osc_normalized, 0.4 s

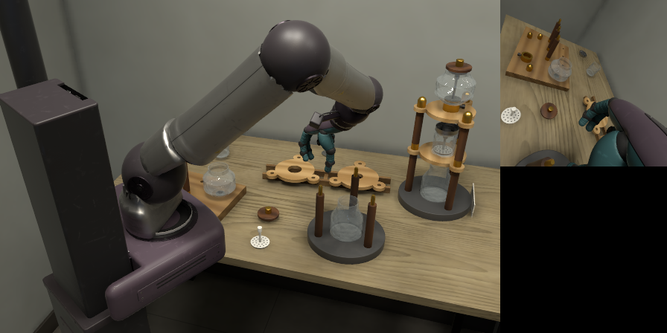R 481 -30 221, 1 0 -100, 14 99 0, 54, tips 15 12 124, 23 82 125, 6 81 125, -10 40 66, -21 40 59. Base. Camera -327 -701 848, 56 64 -52, 74 -68 -3

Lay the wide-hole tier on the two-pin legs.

[0.288, 0.456, -0.106, 0.008, 0.007, 0.027, -0.15, 0.000, 0.000, 0.000, 0.000, 0.000, 0.000, 0.000, 0.000, 0.000, 0.000, 0.000, 0.000, 0.000, 0.000, 0.000, 0.000, 0.000, 0.000]
